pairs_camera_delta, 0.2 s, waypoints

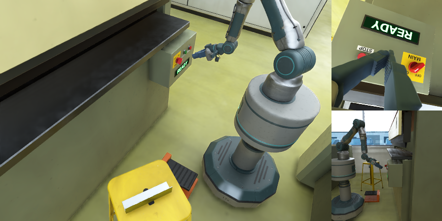R 190 -358 1421, -73 6 68, -52 59 -61, 0. Camera 1509, 6 -69 -72

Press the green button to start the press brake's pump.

position x=-21 y=-9 z=+8 rotation rx=-0.3 ry=-0.7 rz=-0.6
